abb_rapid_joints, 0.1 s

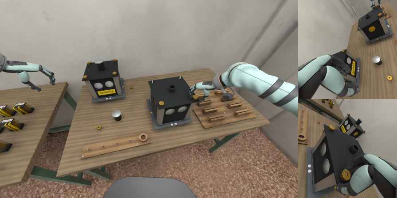R joints 56 71 -45 105 109 -68 8, 507 -227 998, 0 1 -100, 61 79 0, 36, tips 13 17 104, 18 63 105, 5 68 106. L joints 64 111 -56 104 144 -65 -11, 439 423 1122, 0 0 -100, -82 57 0, 36, tips 13 -15 105, 18 -63 106, 3 -64 105. Torso joints 269. Base. Head 2 42. Camera 129 3 1395, 67 2 -74, 3 -100 0
T_ROB_R: MoveAbsJ [55.9,71.0,-44.6,104.5,109.4,-68.0,7.6], vmax, fine, tool0;
T_ROB_R: g_MoveTo 35.9;
T_ROB_R: Set_thumb [12.7,16.8,104.3];
T_ROB_R: Set_index [18.2,62.8,105.5];
T_ROB_R: Set_middle [4.7,67.7,106.5];
T_ROB_L: MoveAbsJ [64.1,111.5,-55.6,103.7,143.5,-64.5,-10.5], vmax, fine, tool0;
T_ROB_L: g_MoveTo 35.6;
T_ROB_L: Set_thumb [13.1,-15.2,104.7];
T_ROB_L: Set_index [17.8,-63.3,105.7];
T_ROB_L: Set_middle [3.1,-63.5,105.0];
Set_torso [268.6];
Set_base [0.0,0.0,0.0];
Set_head [1.9,41.8];

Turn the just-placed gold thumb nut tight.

T_ROB_R: MoveAbsJ [56.2,69.2,-43.4,97.6,116.7,-72.0,-4.8], vmax, fine, tool0;
T_ROB_R: g_MoveTo 32.5;
T_ROB_R: Set_thumb [12.8,16.0,104.3];
T_ROB_R: Set_index [17.8,61.5,105.3];
T_ROB_R: Set_middle [3.9,62.5,105.5];
T_ROB_L: MoveAbsJ [64.1,111.4,-55.5,103.7,143.4,-64.6,-10.4], vmax, fine, tool0;
T_ROB_L: g_MoveTo 36.1;
T_ROB_L: Set_thumb [13.2,-15.2,104.7];
T_ROB_L: Set_index [17.8,-63.4,105.7];
T_ROB_L: Set_middle [3.0,-63.9,105.0];
Set_base [-0.2,0.1,0.0];
Set_head [2.0,41.8];
